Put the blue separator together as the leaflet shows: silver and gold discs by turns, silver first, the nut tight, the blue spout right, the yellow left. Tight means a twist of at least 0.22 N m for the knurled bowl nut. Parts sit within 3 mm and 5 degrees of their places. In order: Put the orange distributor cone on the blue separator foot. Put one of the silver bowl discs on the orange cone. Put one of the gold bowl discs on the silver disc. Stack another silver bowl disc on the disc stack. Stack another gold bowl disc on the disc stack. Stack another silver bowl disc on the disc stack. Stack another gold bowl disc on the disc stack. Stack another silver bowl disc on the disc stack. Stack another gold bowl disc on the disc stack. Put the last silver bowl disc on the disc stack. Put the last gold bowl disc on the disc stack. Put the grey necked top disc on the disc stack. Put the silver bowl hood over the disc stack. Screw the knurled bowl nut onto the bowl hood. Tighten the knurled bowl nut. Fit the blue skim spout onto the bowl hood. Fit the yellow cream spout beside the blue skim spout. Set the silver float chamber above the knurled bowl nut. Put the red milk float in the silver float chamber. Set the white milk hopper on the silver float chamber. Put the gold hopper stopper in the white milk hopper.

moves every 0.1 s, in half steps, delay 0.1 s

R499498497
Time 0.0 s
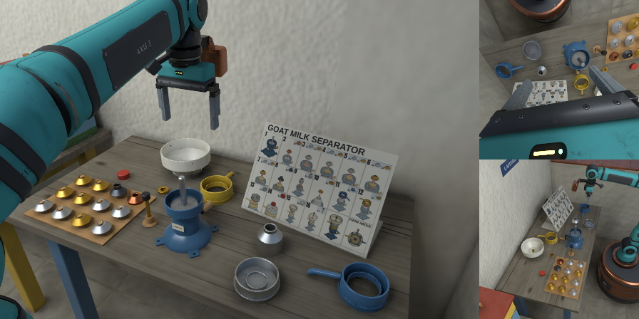C530 R472572426500600500409500540110

R491506507
R479520520500498500500
R462540541500492500500
R444558560500486500464
R433570572500480500500
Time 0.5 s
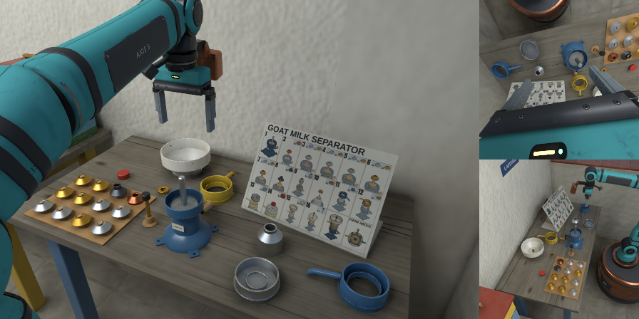C530 R467577432500600500407500537089

R426578578500476500500
R425582582502474501500
R425582582502474501500
R425584582502474501500
R425584582502474501500
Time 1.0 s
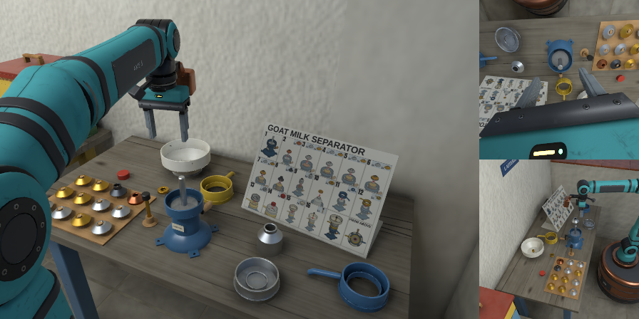C530 R452594448501600500402501521074

R425586582501474503500
R425586580501474503500
R426588578501472503500
R428588579502474501500
R428590579502474501500
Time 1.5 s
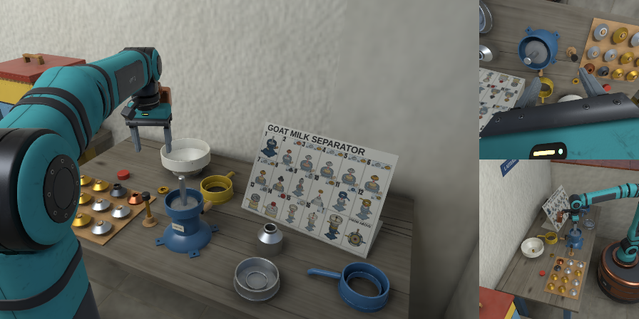C530 R437612465500600500400500502074

R428590579502474501500
R429592577500472500500
R431592576500472500500
R432596574502474501500
R435598573501474503500
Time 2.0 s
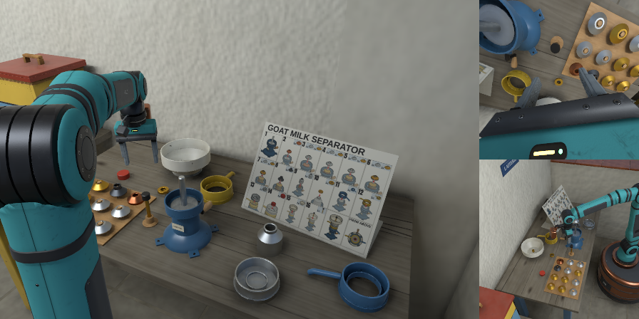C530 R422631481501600499401501483074

R436600569501474503500
R441604567501474503500
R447606557502476501500
R458606546502482501500
R473594530502488501500
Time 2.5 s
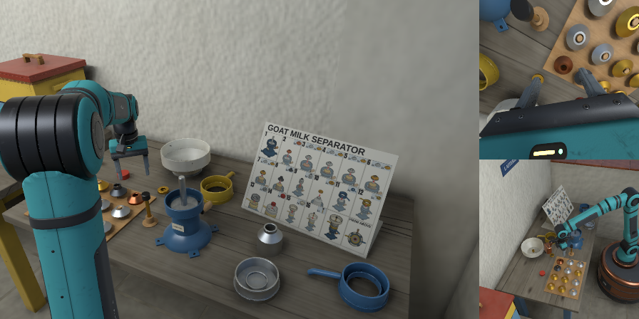C530 R410653494500600500406500466074

R485574516
R496548505
hold
R501508498
hold
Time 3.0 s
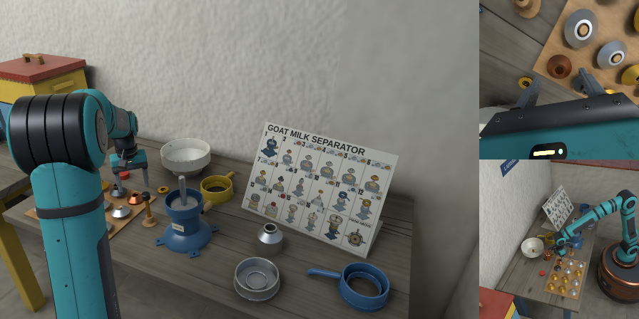C530 R408663496500600500407500464074

hold
R501498498
hold
hold
R501494496
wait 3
R501500498
